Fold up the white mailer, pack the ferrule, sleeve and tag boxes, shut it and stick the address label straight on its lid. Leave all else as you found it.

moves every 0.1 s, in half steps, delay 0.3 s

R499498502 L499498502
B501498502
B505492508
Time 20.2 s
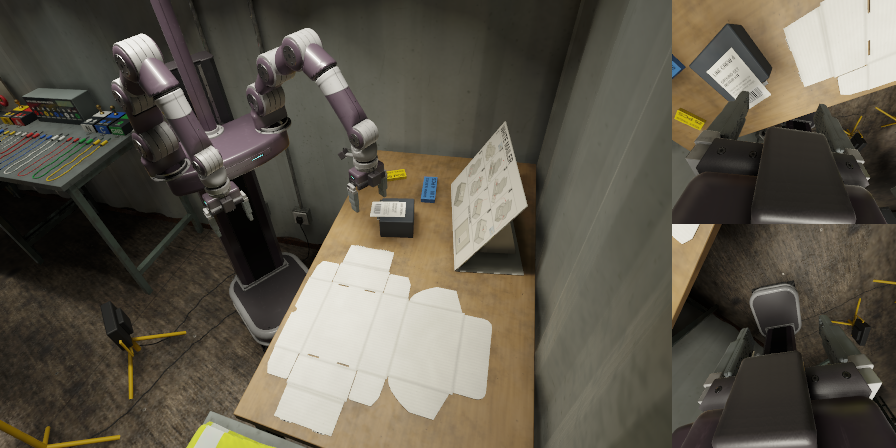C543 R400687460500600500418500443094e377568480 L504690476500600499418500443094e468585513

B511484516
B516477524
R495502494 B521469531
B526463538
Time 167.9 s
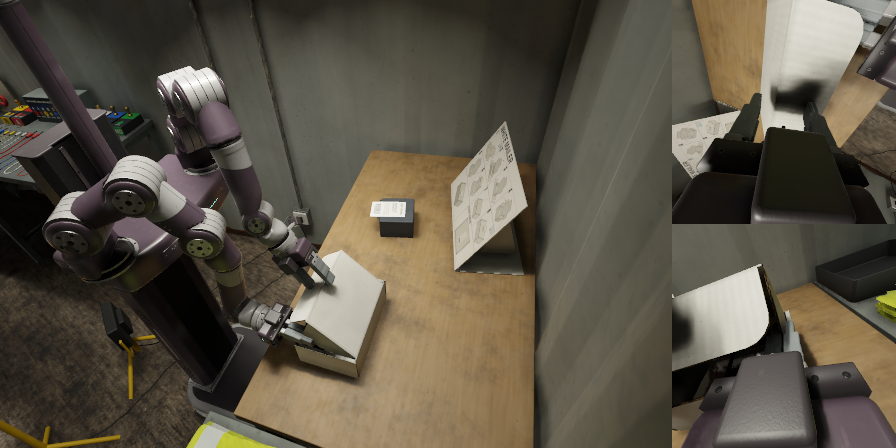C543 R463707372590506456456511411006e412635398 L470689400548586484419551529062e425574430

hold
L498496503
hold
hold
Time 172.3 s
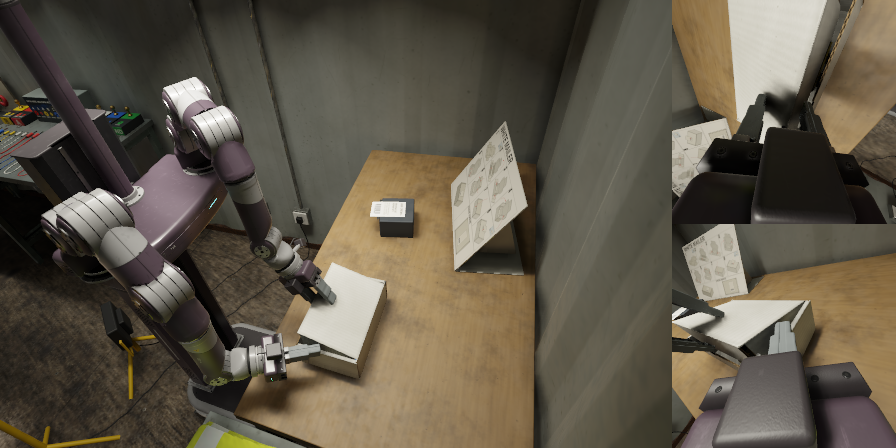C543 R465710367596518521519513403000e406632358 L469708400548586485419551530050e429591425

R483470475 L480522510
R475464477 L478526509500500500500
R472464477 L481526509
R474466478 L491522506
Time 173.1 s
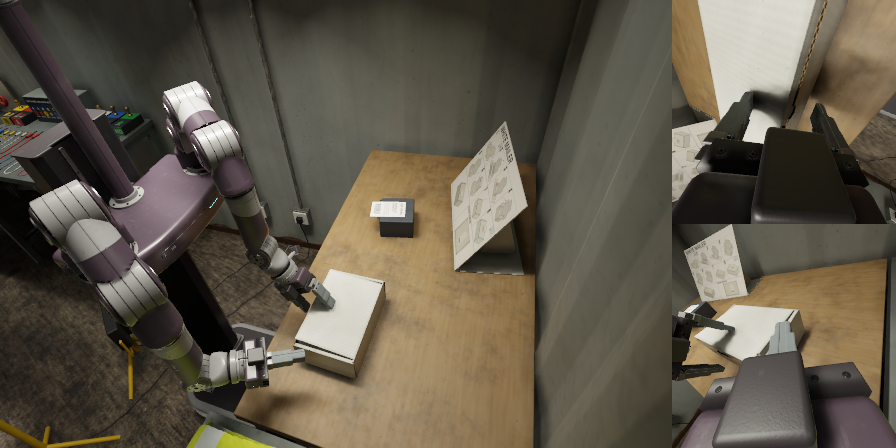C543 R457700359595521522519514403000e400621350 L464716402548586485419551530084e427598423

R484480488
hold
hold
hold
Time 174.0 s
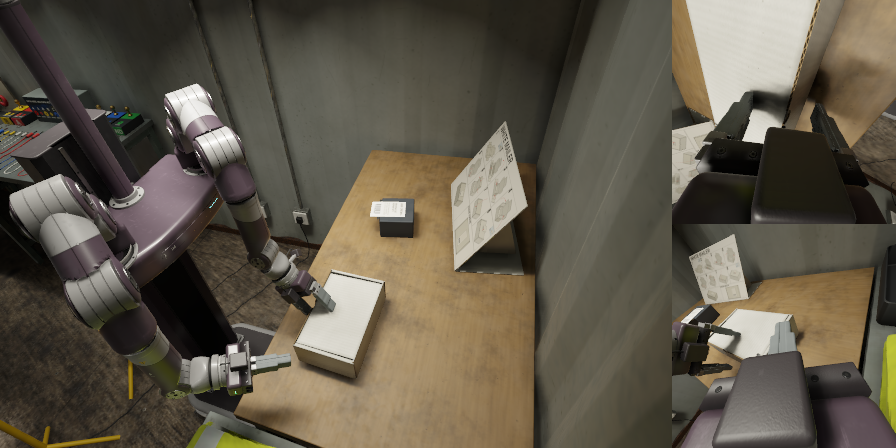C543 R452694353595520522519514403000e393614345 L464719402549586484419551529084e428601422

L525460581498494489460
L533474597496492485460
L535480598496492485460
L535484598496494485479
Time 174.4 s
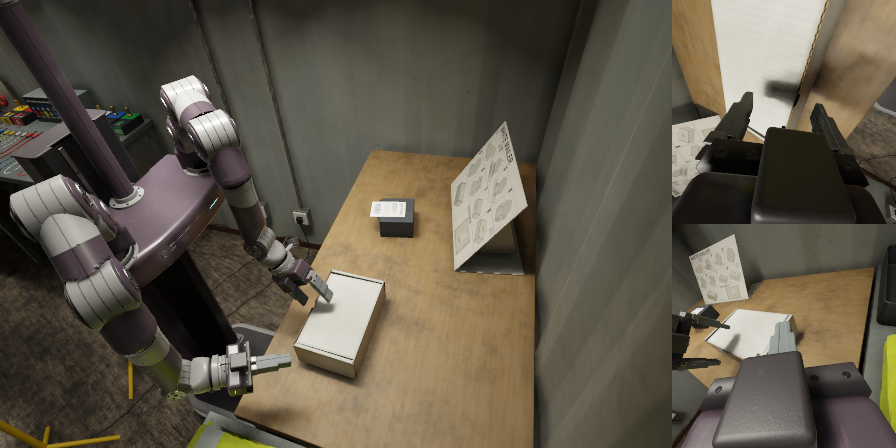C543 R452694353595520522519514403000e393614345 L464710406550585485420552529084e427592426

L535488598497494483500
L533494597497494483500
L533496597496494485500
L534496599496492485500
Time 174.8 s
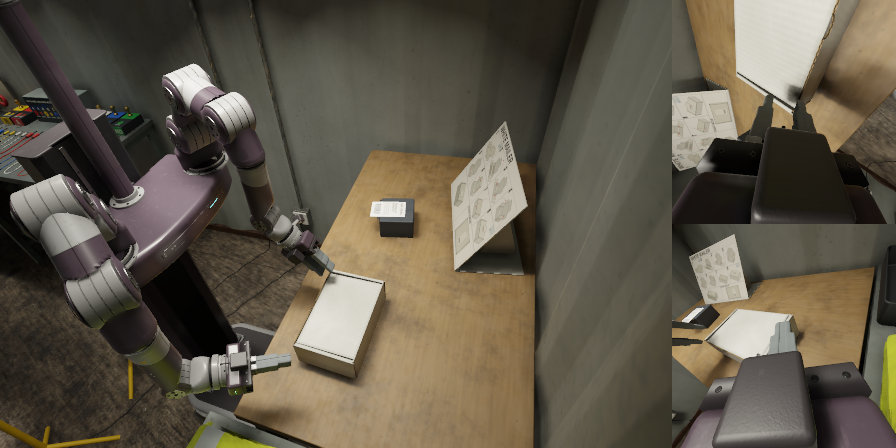C543 R452694353595520522519514403000e393614345 L471705427559579485424561524030e435590438

L533496597496492485500
L533496594496494485500
L533496597496494485500
L533496597495494484500
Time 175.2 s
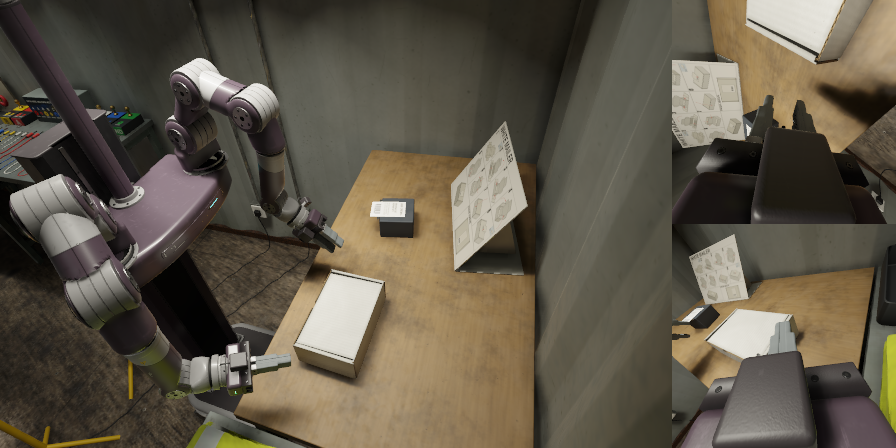C543 R452694353595520522519514403000e393614345 L479704449568572486431570519030e444594454

L533494597495494484500
L533492594496494485500
L533490594496494485500
L533490597496494485500
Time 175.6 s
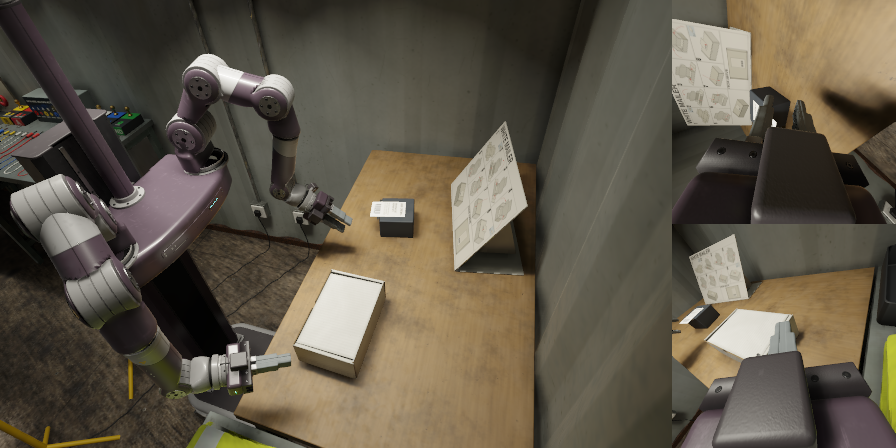C543 R452694353595520522519514403000e393614345 L486704470576563487438578514030e451599477

L531490590496494485500
L517494555497496490500
L504496518
hold
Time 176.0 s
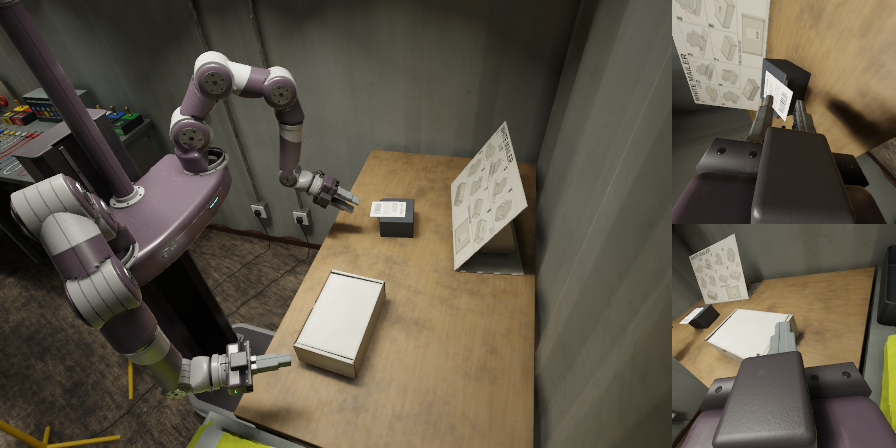C543 R452694354595520522519514403000e393614345 L494702491584553488447585509030e449603500

hold
hold
hold
L498498499
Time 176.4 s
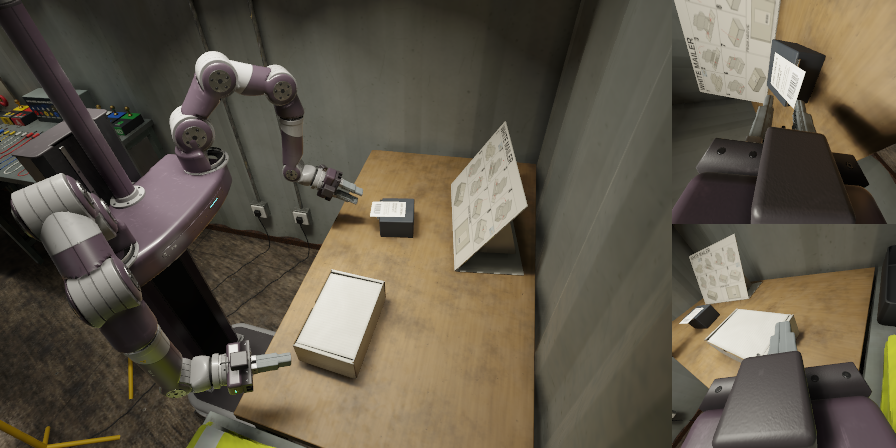C543 R452694354595521522519514403000e393614345 L496701499586550489451587507030e448604506

L498498496
hold
hold
hold
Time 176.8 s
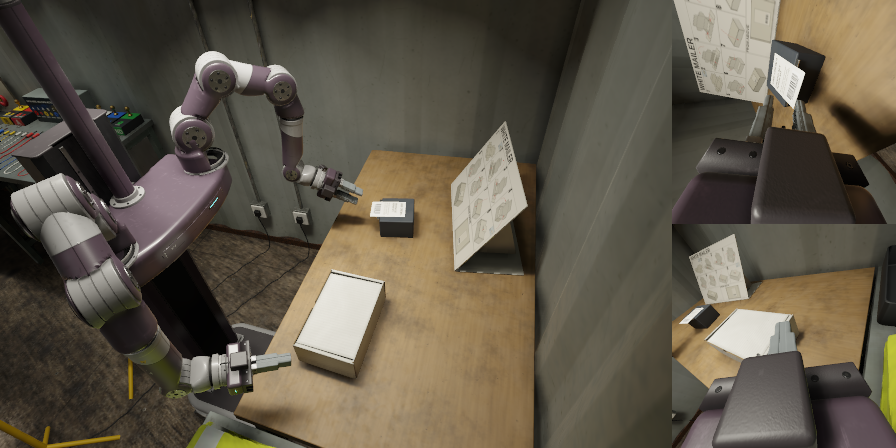C543 R452694354595521522519514403000e393614345 L496701498586550489451587507030e448604506

L513522502500502500500
L528546503
L530554500500502500500
L530550497500502500500
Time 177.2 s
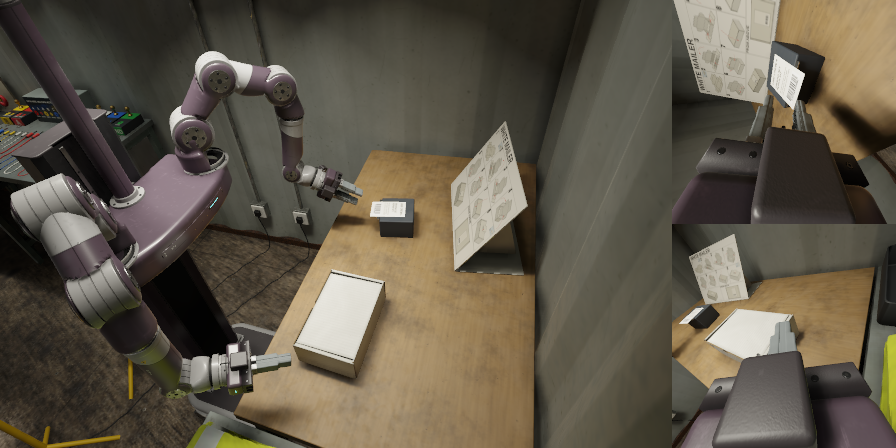C543 R452694354595521522519514403000e393614345 L496701498586550489451587507030e448604505

L536530494
L542504494
L526486495
L507478498500500500497
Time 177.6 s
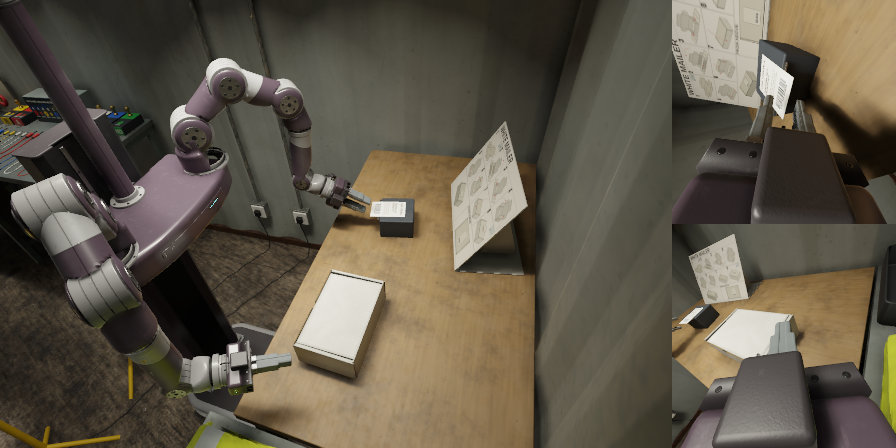C543 R452694354595521522519514403000e393614345 L503713498586550487451587508030e451615505

L497480500
L497486500500500500497
L499492502
L500494500500500500497
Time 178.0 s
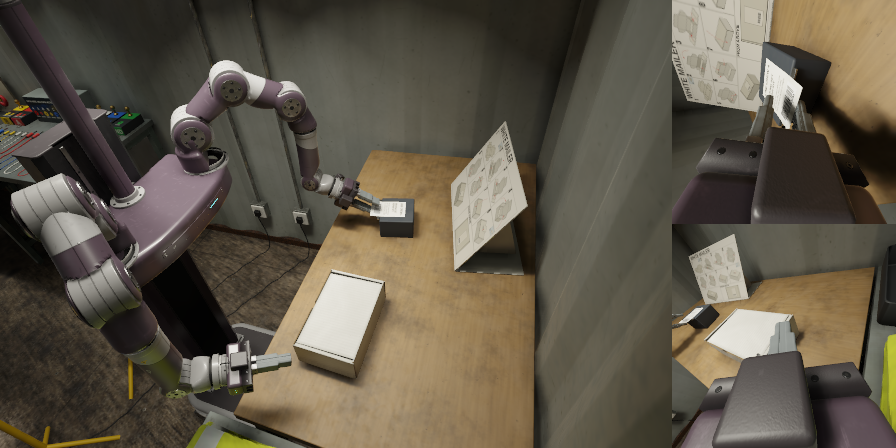C543 R452694354595521522519514403000e393614345 L509711497586550487451587508028e453614502

hold
L498496499501500498497
hold
L499498502500500500497
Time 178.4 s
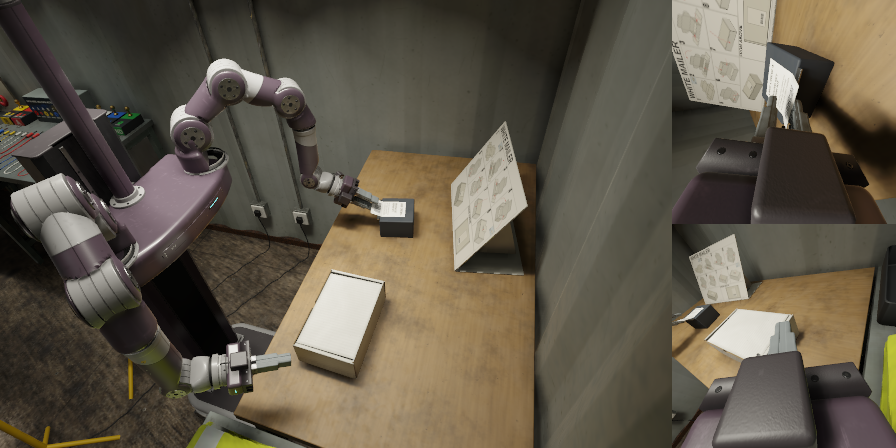C543 R452694354595521522519514403000e393614345 L509709497586550487450586508022e453612502

L499498502
L498496499500500500497
hold
L497498500500500500497
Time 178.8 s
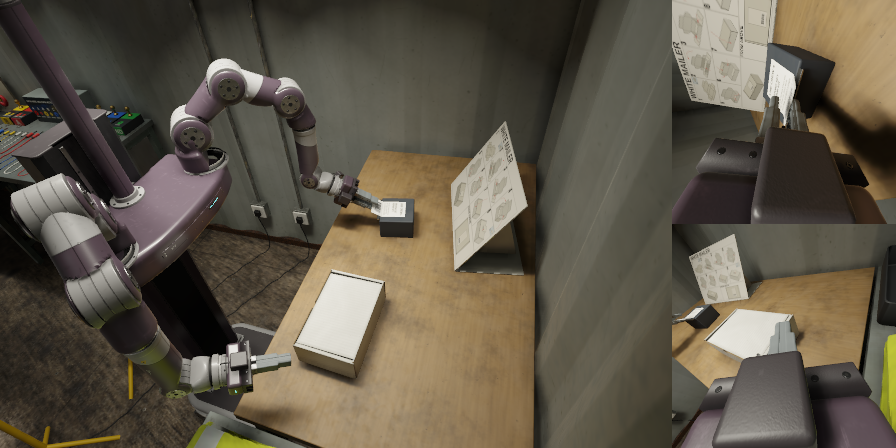C543 R452694354595521522519514403000e393614345 L509709497586550487451587508016e453612502

hold
L499498502500502500497
hold
L497498500500500500497
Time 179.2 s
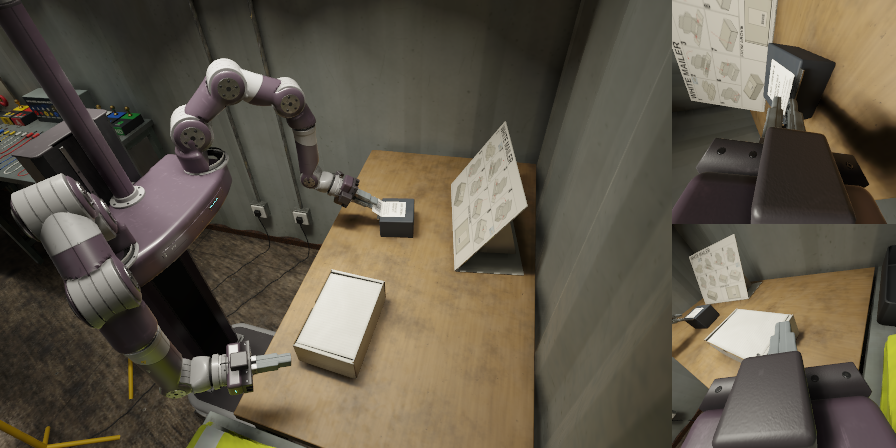C543 R452694354595521522519514403000e393614345 L509709497586550488451587508010e453611502

hold
L506496499
hold
hold
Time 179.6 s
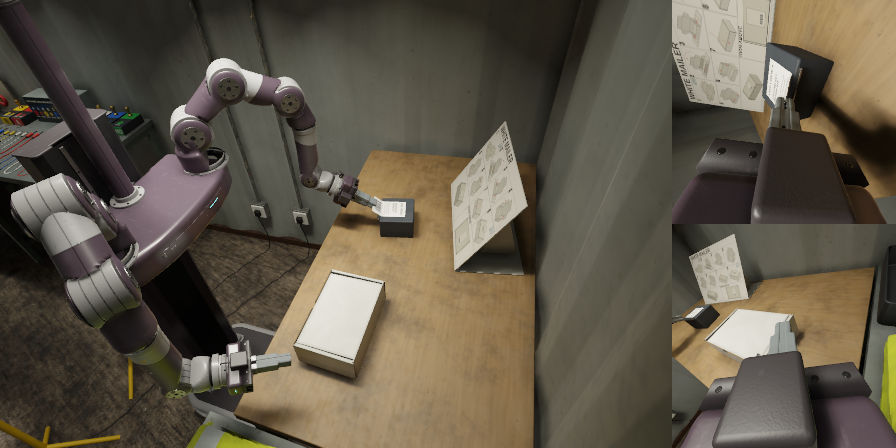C543 R452694354595520522519514403000e393614345 L508709497585551487450586509000e452611503

L497496500
hold
hold
hold
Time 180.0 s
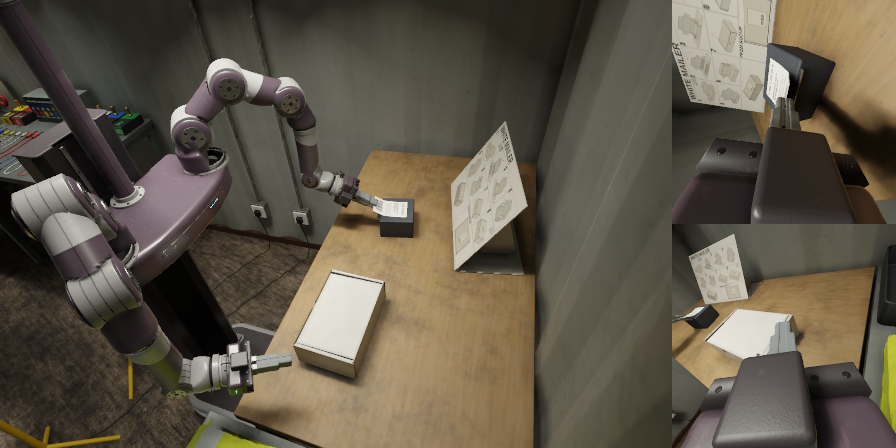C543 R452694354595521522519514403000e393614345 L509709497585550487450586509000e453611502

L497482500
L497464500
L494452501
L495444494
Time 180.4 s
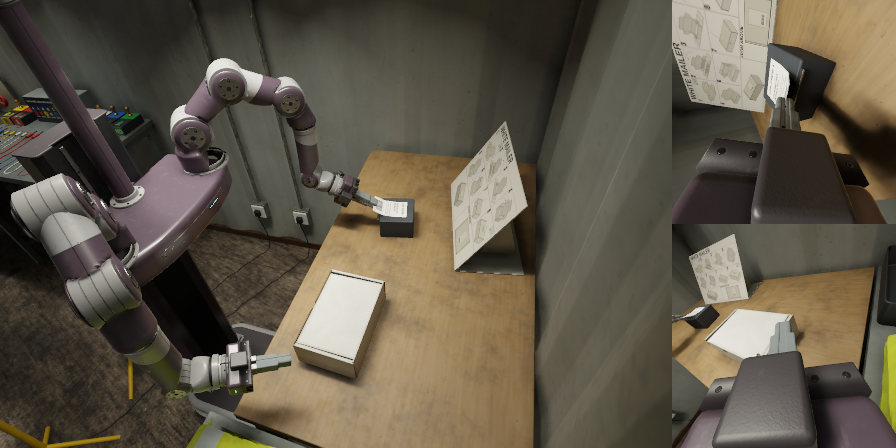C543 R452694354595521522519514403000e393614345 L509709497585550487451586509000e453611502

L487446463500502500500
L478450432500504503500
L473450415501504506500
L471452411502504507500
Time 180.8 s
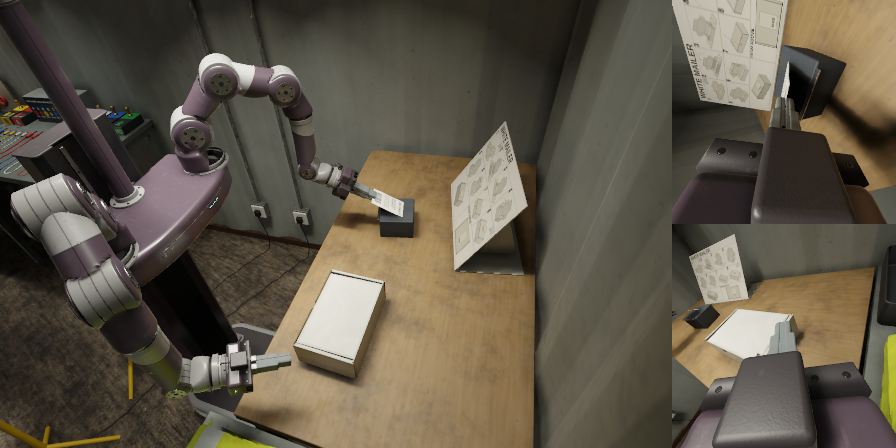C543 R452694354595520522519514403000e393614345 L508699496585550487450586509000e451602501

L468460412502506507500
L468468412501506506500
L466480411501506506500
L464490407502506504500
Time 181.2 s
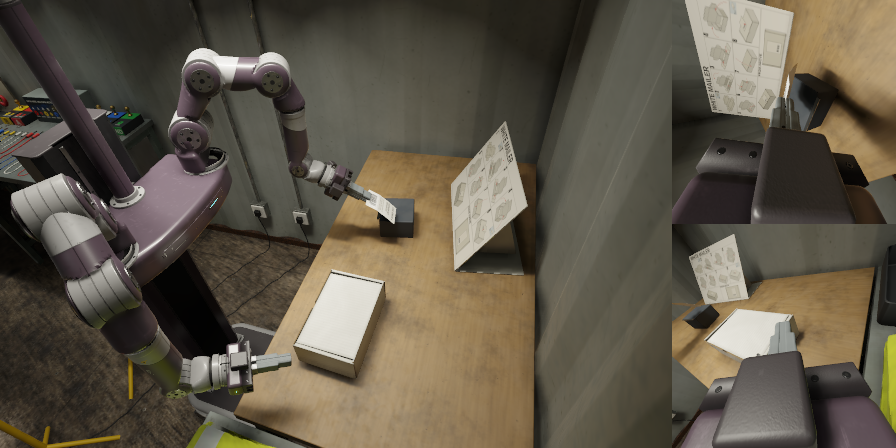C543 R452694353595520522519514403000e393614345 L503689479583554486447584511000e449589487

L464494407502506504500
L463496406501506506500
L463496406501506506500
L463494408501504506500
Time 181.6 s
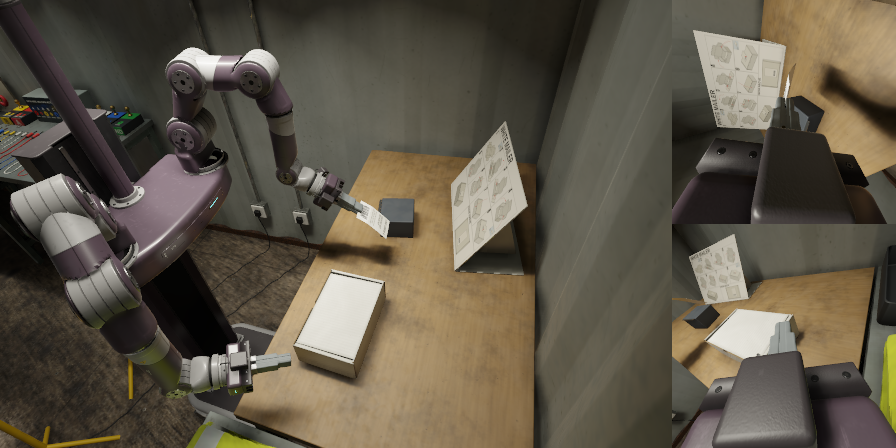C543 R452694354595520522519514403000e393614345 L496684459580557483444582514000e444582470

L463494408501504506500
L464496407501506506500
L467500406501506506500
L469504407501506506500
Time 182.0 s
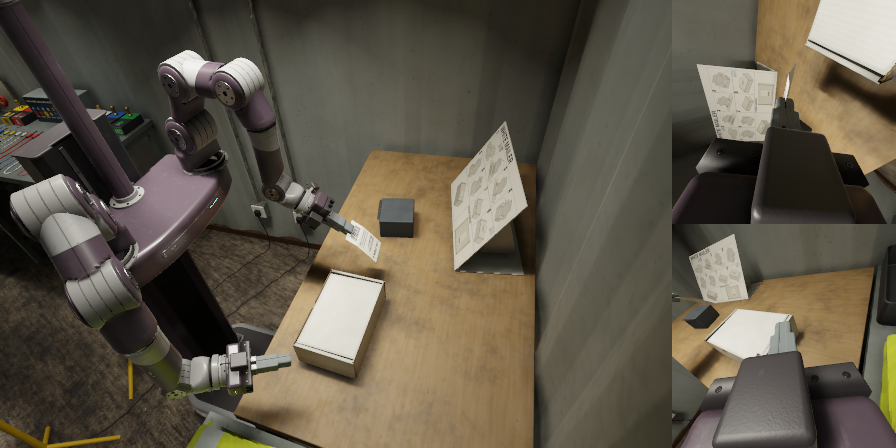C543 R452694353595520522519514403000e393614345 L489683438577561481441579517000e437579452

L470508409501506506500
L472512407501506506500
L473514405501506506500
L475512412501506506500
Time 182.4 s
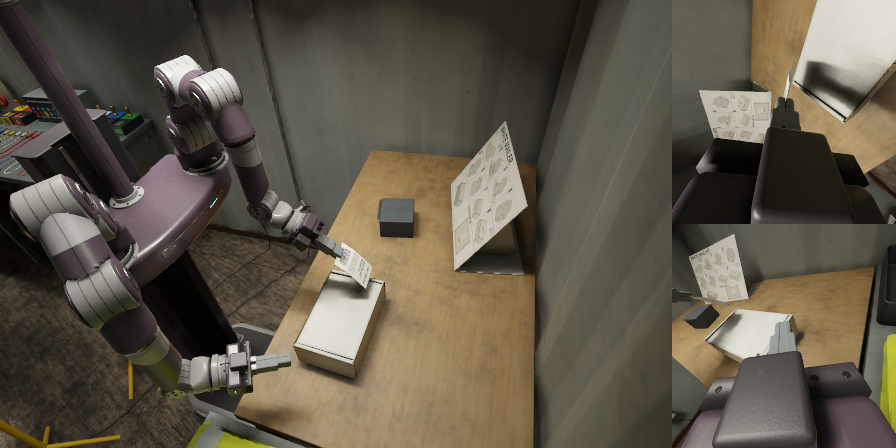C543 R452694353595520522519514403000e393614345 L482683416574564479439577520000e428579439

L484506448499504504500
hold
L500498503
hold
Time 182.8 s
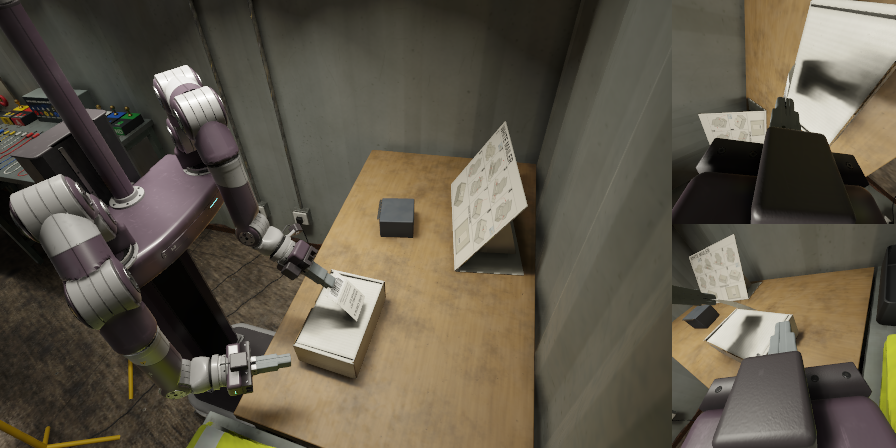C543 R452694353595521522519514403000e393614345 L476687395570567478437574523000e422582427

L498500503
L496510499500502500500
L494520495500506500500
L494524495499506502500
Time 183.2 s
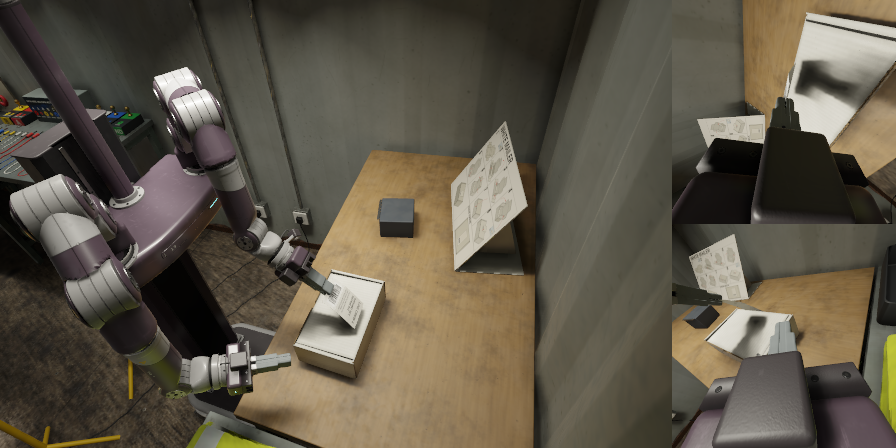C543 R452694353595520522519514403000e393614345 L475687393569568477436573523000e422583427

L491526498497504500500
L481540506
L469554512
L467560515
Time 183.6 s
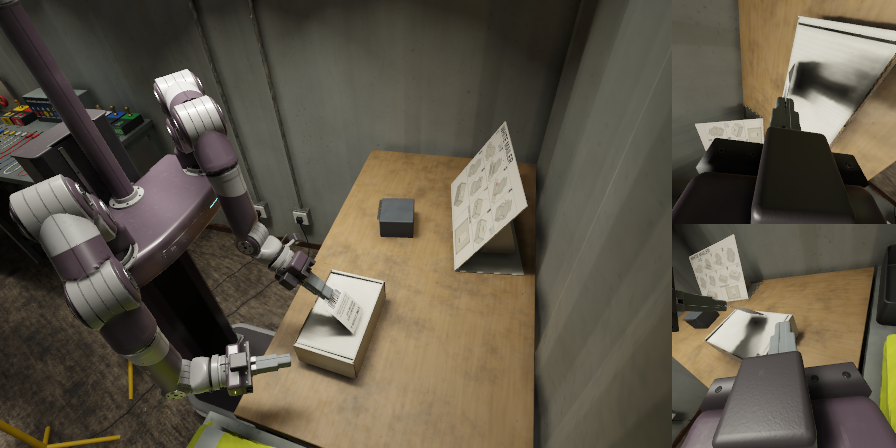C543 R452694353595520522519514403000e393614345 L474691391568568475436573525000e422586425

L473554513
L486532509
L495510504500502500516
L498500503
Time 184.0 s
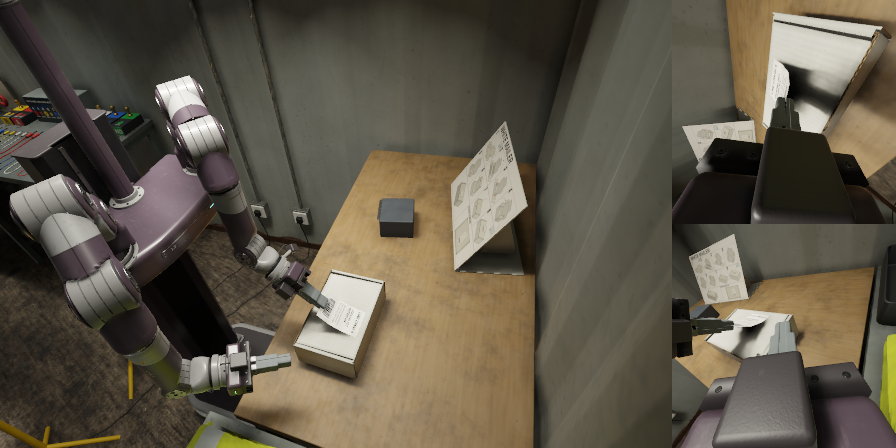C543 R452694353595520522519514403000e393614345 L469702393568568474437573525000e421596422

hold
hold
L498498503
L496498505
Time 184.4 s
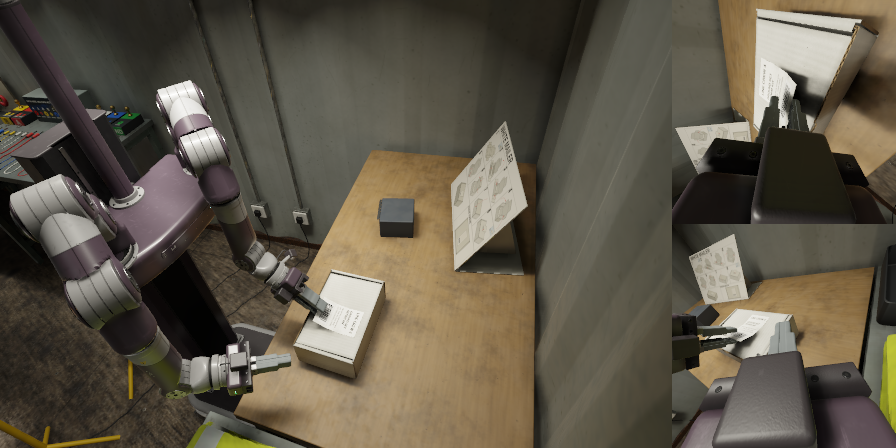C543 R452694353595520522519514403000e393614345 L467707394568568473437573525016e421600421

L491498506
L476498512
L463498517
L473496513
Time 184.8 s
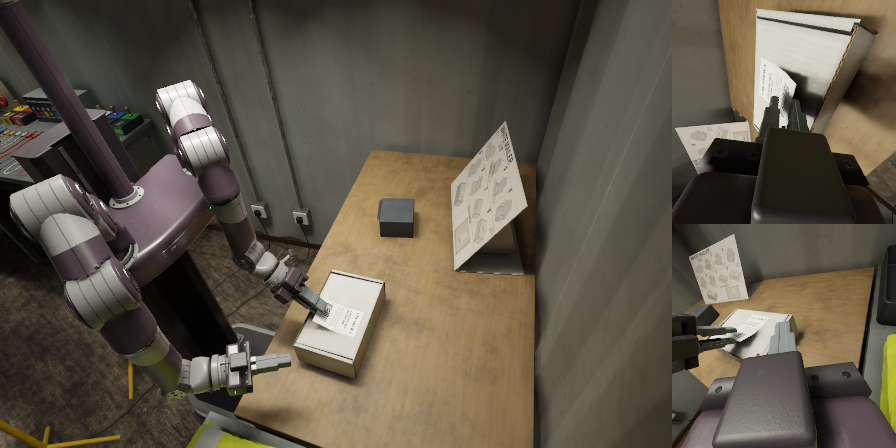C543 R452694353595520522519514403000e393614345 L467707394568568473437573525016e420599421

hold
hold
hold
hold
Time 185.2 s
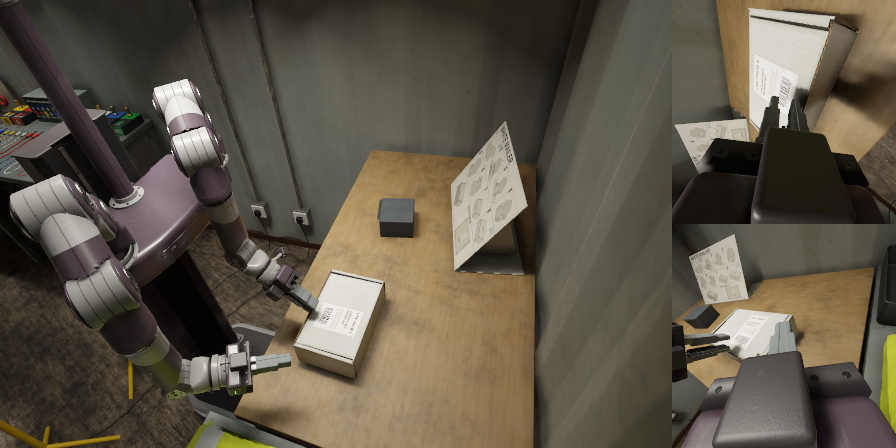C543 R452694353595520522519514403000e393614345 L461706396568568473437573525016e417599420

hold
L498498503
hold
hold
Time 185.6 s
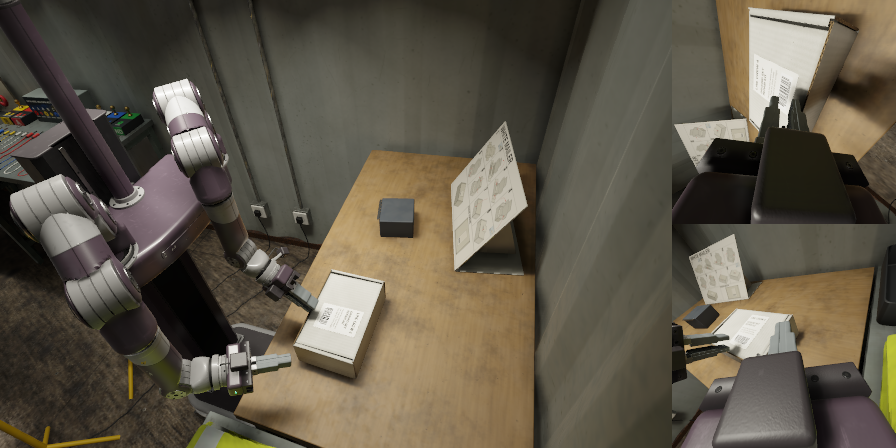C543 R452694353595520522519514403000e393614345 L461707396568568473437573525016e417599420

hold
L525490493503500510497
L553486482507498518500
L572496473509498522497
L578510468509500522500
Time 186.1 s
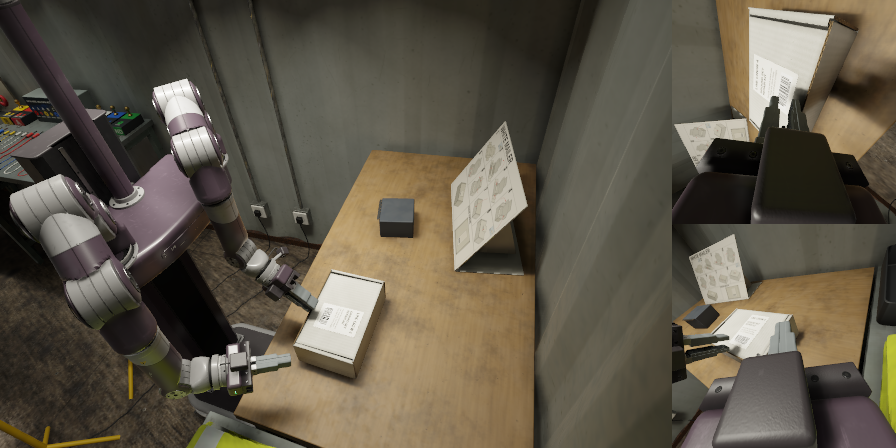C543 R452694353595520522519514403000e393614345 L462707396567569474436572526015e417599420

L582516466507500520497
L576520471507500520500
L545524483503502512497
L512526494
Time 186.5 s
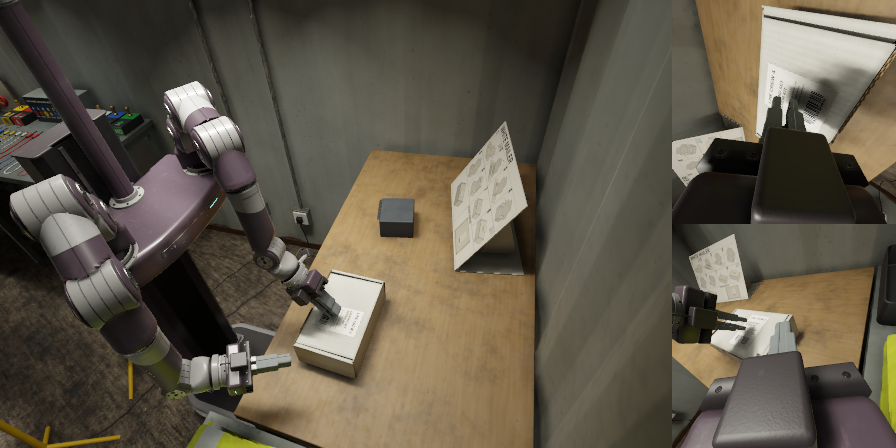C543 R452694353595521522519514403000e393614345 L479707390556580479425559530004e429596423

L499516502
hold
hold
hold
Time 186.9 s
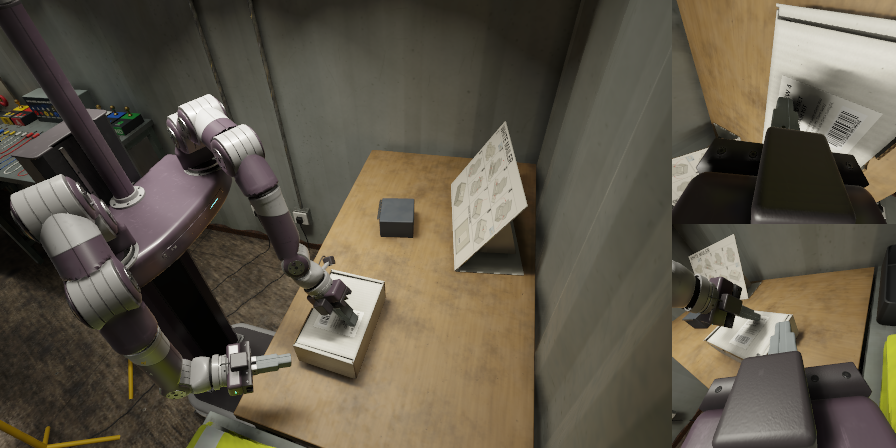C543 R452694353595520522519514403000e393614345 L487712386550585481421553531000e437601423

L492496504
L485486507
L465488517
L445496527
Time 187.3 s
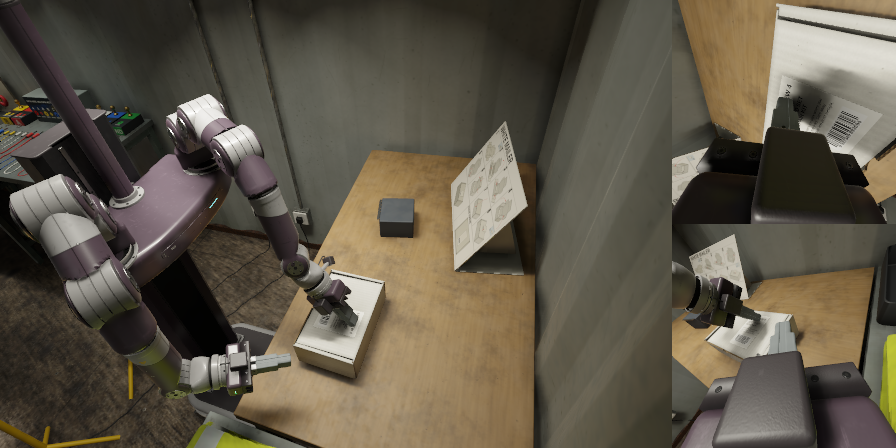C543 R452694353595520522519514403000e393614345 L487712386550584480422554531000e437602423

L457508521
L481516509
L495514504
hold
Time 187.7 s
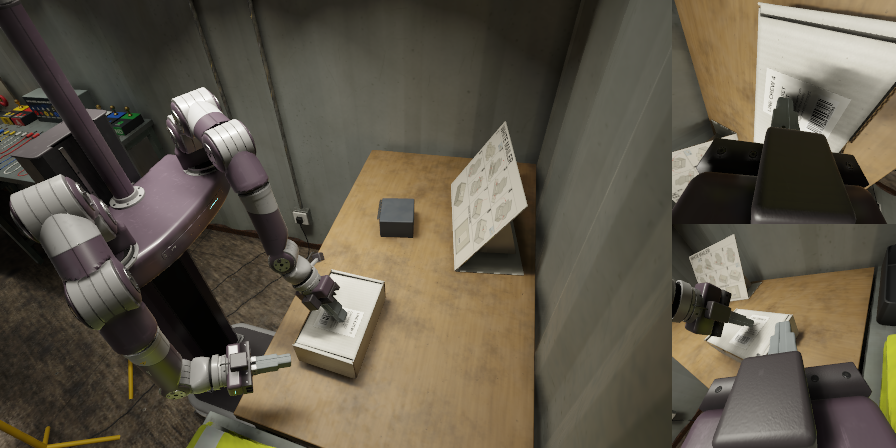C543 R452694353595520522519514403000e393614345 L479711389550585480421553531000e433598423

hold
hold
L496494505
L490484507
L467488515
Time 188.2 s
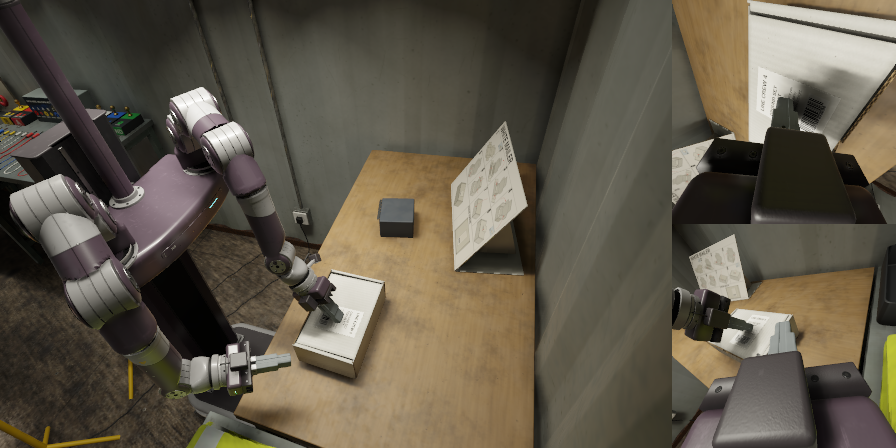C543 R452694353595520522519514403000e393614345 L478712389550584480422554531000e433600423

L445498524
L459510519
L483516510
L496514505
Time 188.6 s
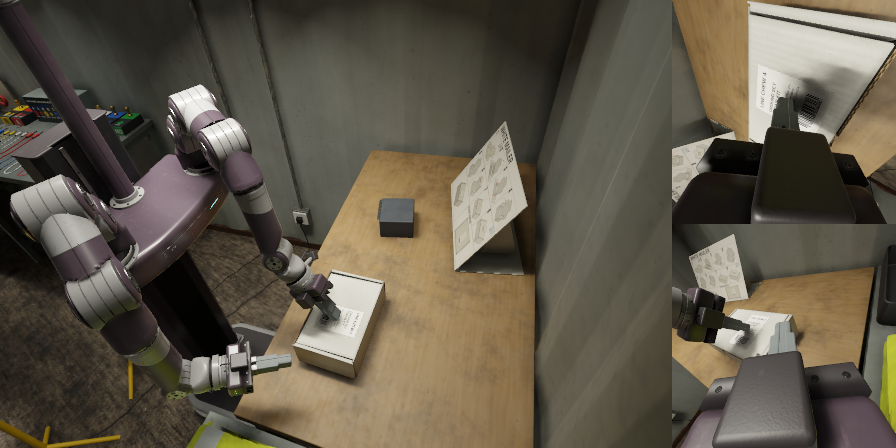C543 R452694353595521522519514403000e393614345 L475711391549585480421553531000e431597423

hold
hold
hold
R500498503500500500540 L488468516
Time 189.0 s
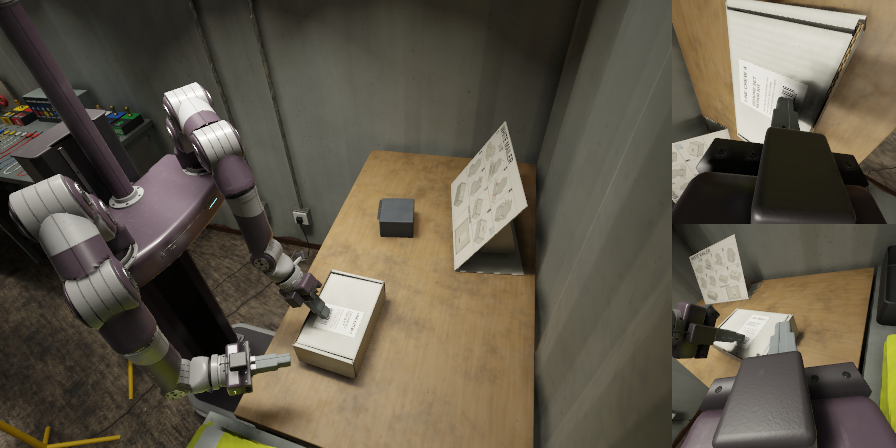C543 R452694353595520522519514403000e393614345 L469713393550584480422554531000e428598422

R500498503500500500540 L475432534502500501540
R496496505500500500540 L466420549500498500540
R495496504500500500511 L458426564500498500540
L456432570500500500524e472428549
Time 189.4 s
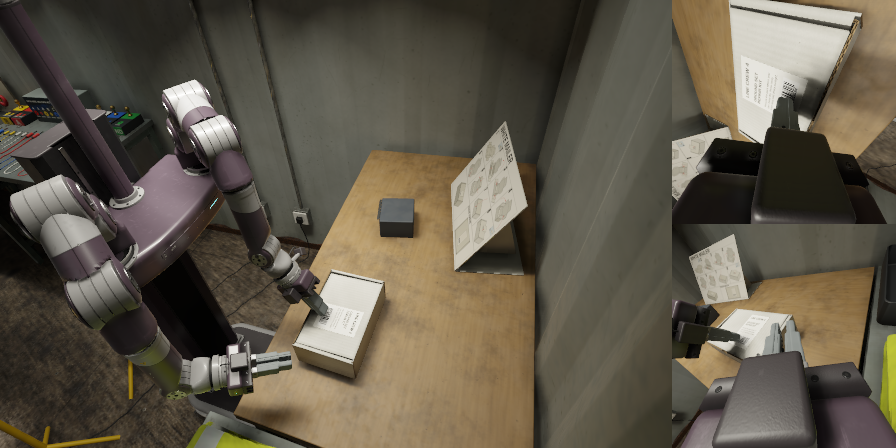C543 R452694353595520522519514403024e393614345 L468708395550585480421553532000e427595423

L461440566e470438550
L478464543
hold
hold
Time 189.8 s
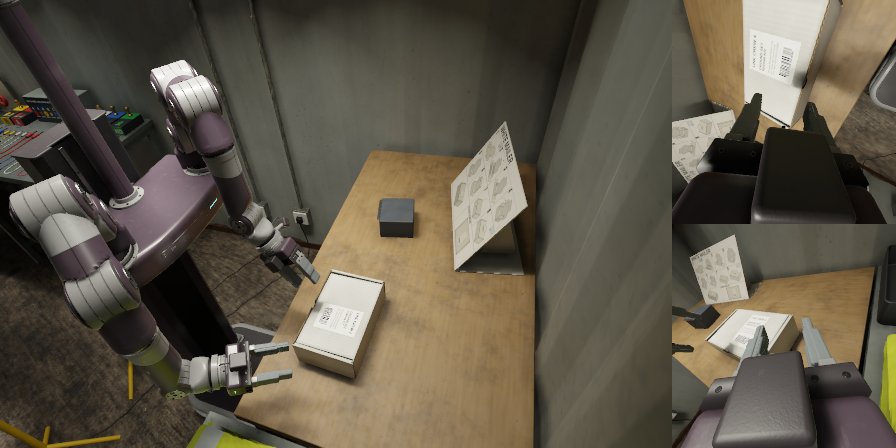C543 R452694353595520522519514403050e393614344 L458692408550584480421553531060e421578432

L499498502
hold
hold
hold
